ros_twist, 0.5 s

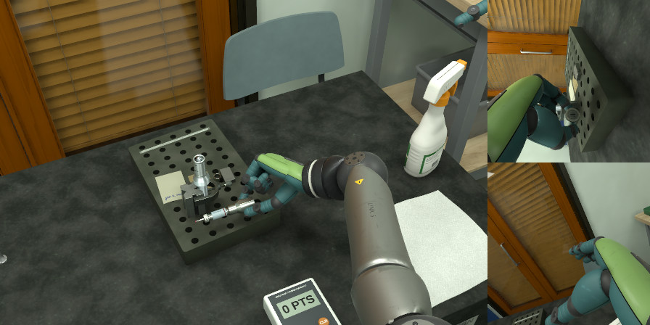R 520 -177 1234, 83 42 -36, 51 -83 21, 96, tips 15 -12 123, 21 106 124, 4 106 125, -13 107 122, -28 104 102. L 710 128 938, 50 54 -67, -82 56 -15, 8, tips 11 -31 124, 16 -62 125, 6 -45 63, -10 -43 56, -22 -41 51. Camera 358 642 1643, 41 -59 -70, -84 -54 -3

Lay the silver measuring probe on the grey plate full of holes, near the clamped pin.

right_twist: {linear: {x: 0.000, y: 0.000, z: 0.000}, angular: {x: 0.00, y: 0.00, z: 0.00}}
right_gripper: {position: 0.096}
right_thumb: {thumb_x: 0.000, thumb_y: 0.000, thumb_z: 0.000}
right_index: {index_x: 0.000, index_y: 0.000, index_z: 0.000}
right_middle: {middle_x: 0.000, middle_y: 0.000, middle_z: 0.000}
right_ring: {ring_x: 0.000, ring_y: 0.000, ring_z: 0.000}
right_little: {little_x: 0.000, little_y: 0.000, little_z: 0.000}
left_twist: {linear: {x: 0.009, y: 0.001, z: -0.015}, angular: {x: 0.00, y: 0.00, z: 0.00}}
left_gripper: {position: 0.000}
left_thumb: {thumb_x: 0.002, thumb_y: 0.000, thumb_z: 0.000}
left_index: {index_x: 0.000, index_y: 0.000, index_z: 0.000}
left_middle: {middle_x: 0.000, middle_y: 0.000, middle_z: 0.000}
left_ring: {ring_x: 0.000, ring_y: 0.000, ring_z: 0.000}
left_little: {little_x: 0.000, little_y: 0.000, little_z: 0.000}
